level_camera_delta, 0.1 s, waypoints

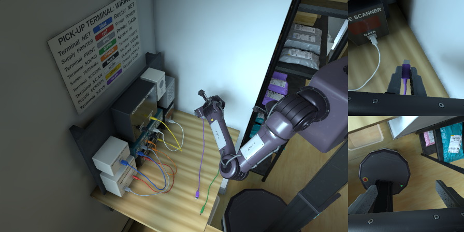R 510 1000 817, 13 99 10, 61 -16 77, 110. L 142 956 922, -33 81 48, 82 0 57, 15. Base. Camera 1110, 0 73 69, 100 0 0

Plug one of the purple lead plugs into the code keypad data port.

R501500500 L464473509500474499486 B500500500
